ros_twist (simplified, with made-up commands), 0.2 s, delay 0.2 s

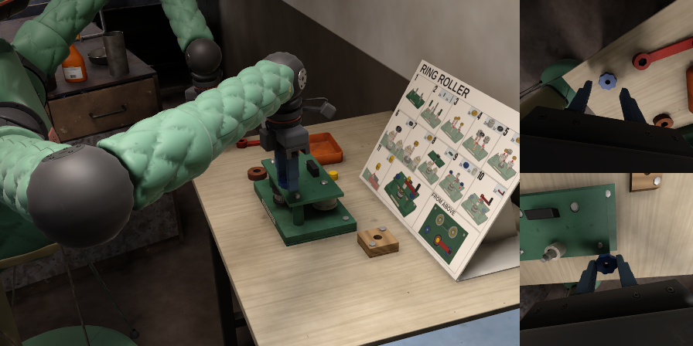R 583 -400 133, 0 1 -100, 10 -99 -1, 35. L 537 67 54, -1 0 -100, 69 -73 -1, 50. Camera 255 -1399 700, 23 86 -46, 95 -30 -8

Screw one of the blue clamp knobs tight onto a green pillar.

right_twist: {linear: {x: 0.021, y: 0.008, z: 0.019}, angular: {x: 0.00, y: 0.00, z: 0.08}}
right_gripper: {position: 0.025}
left_twist: {linear: {x: 0.000, y: 0.001, z: 0.000}, angular: {x: 0.00, y: 0.00, z: 0.00}}
left_gripper: {position: 0.050}
